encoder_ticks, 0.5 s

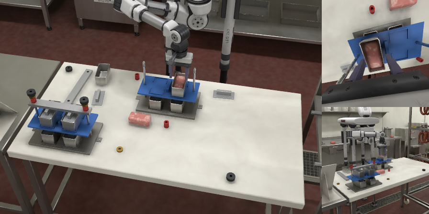R joints 74 107 -76 134 -69 88 61, 570 -22 974, 0 0 -100, 0 -100 0, 59. Torso joints 606. Base. Camera 1966 222 2140, -70 -17 -69, -22 98 -1
2894,3260,1178,3568,1264,3051,2741,59,606,0,0,2048

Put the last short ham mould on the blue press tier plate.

2953,3249,1196,3413,1262,3132,2524,82,606,0,0,2048
